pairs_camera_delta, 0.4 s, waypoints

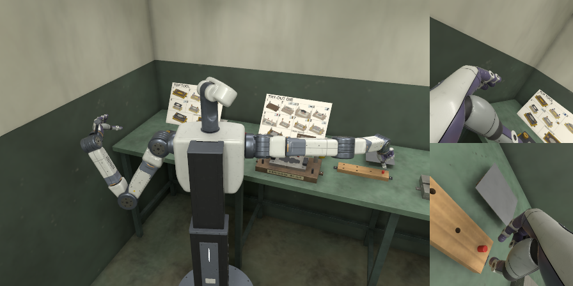R 908 120 1754, 37 87 33, 39 -47 79, 17, tips 15 25 124, 15 70 125, 6 43 74, -10 40 66, -22 39 60. L -515 -104 1659, 57 -20 80, 75 53 -40, 96, tips 15 12 123, 21 -106 124, 4 -106 125, -13 -107 122, -28 -104 102. Base. Camera 1075, -3 -87 -50

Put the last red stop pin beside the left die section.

R: position x=+0 y=+29 z=+17 rotation rx=-0.3 ry=+0.1 rz=+0.6 grip=-5 thumb thumb_x=+1 thumb_y=+3 thumb_z=+0 index index_x=+1 index_y=-4 index_z=+0 middle middle_x=+0 middle_y=+0 middle_z=+0 ring ring_x=+0 ring_y=+0 ring_z=+0 little little_x=+1 little_y=+0 little_z=-1 | L: position x=+0 y=+0 z=+0 | base forward=+0 left=+0 turn_left=+0.0
